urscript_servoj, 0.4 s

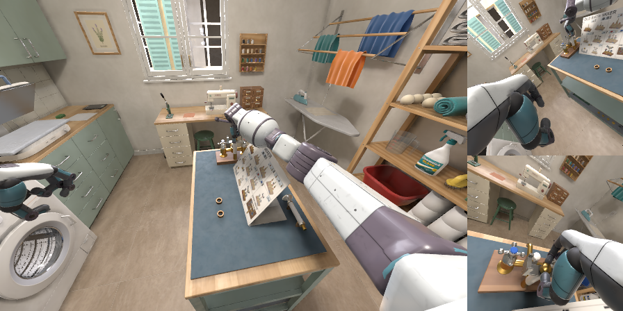R joints 80 18 -61 49 32 -72 54, 980 -191 189, -1 0 -100, 91 -42 0, 10, tips 24 35 133, 26 78 136, 9 55 79. L joints 100 96 -85 130 83 -60 19, 483 421 343, -1 0 -100, -95 30 1, 17, tips 24 -32 133, 25 -85 135, 8 -54 93. Torso joints 561. Base. Camera 124 -16 707, 79 -15 -59, -18 -98 0
servoj([1.3970, 0.3067, -1.0663, 0.8622, 0.5627, -1.2627, 0.9441]) # right
rq_move(233) # right
set_thumb([0.024, 0.035, 0.133]) # right
set_index([0.026, 0.078, 0.136]) # right
set_middle([0.009, 0.055, 0.079]) # right
servoj([1.7451, 1.6772, -1.4860, 2.2628, 1.4493, -1.0420, 0.3234]) # left
rq_move(219) # left
set_thumb([0.024, -0.032, 0.133]) # left
set_index([0.025, -0.085, 0.135]) # left
set_middle([0.008, -0.054, 0.093]) # left
set_torso([0.561])
set_base([0.000, 0.000, 0.0000])

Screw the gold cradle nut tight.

servoj([1.3763, 0.3614, -1.0156, 0.8741, 0.7839, -1.0817, 0.4410]) # right
rq_move(218) # right
set_thumb([0.024, 0.029, 0.134]) # right
set_index([0.026, 0.084, 0.135]) # right
set_middle([0.009, 0.054, 0.082]) # right
rq_move(218) # left
set_thumb([0.024, -0.033, 0.133]) # left
set_middle([0.009, -0.054, 0.092]) # left
set_base([0.000, 0.000, -0.0003])
